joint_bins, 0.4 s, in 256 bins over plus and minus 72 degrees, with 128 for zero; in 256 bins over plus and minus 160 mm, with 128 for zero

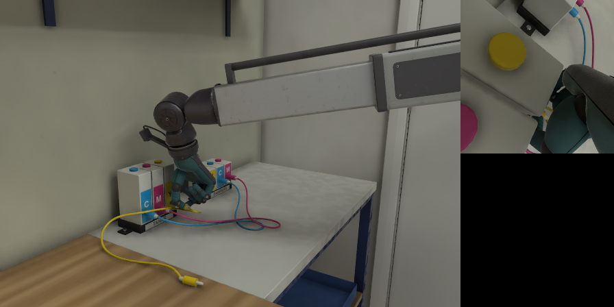R joints -39 80 265 -13 -88 114, 637 433 30, -13 35 -93, 24 -90 -37, 0, tips 17 38 103, 19 58 103, 7 32 70, -8 29 64, -17 31 56. Torso joints 689. Base. Camera -106 859 378, 78 -58 -24, -60 -80 0

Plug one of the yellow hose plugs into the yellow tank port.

129 128 139 129 127 129 0 128 128 128 128 128 128 128 128 128 128 128 128 128 128 128 128 128 128 128
